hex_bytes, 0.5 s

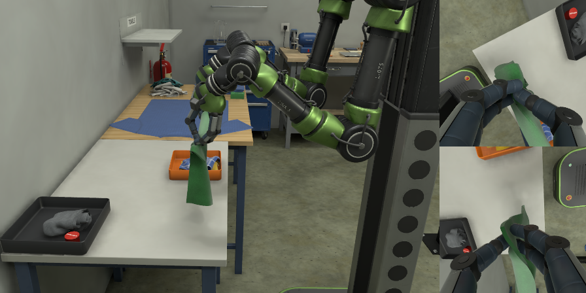R -45 371 1208, -17 99 -3, 98 17 -8, 0, tips 0 -7 146, 12 5 147, -12 6 148. L -47 376 993, -21 98 2, -82 -18 54, 0, tips 0 9 142, 12 4 143, -12 -3 147. Base. Camera 686, 0 37 93, 100 -1 0

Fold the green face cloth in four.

8047F6806800800800FFF80080080080080080080080080080180A806800800800FF98008008008008008008008008007FD804801
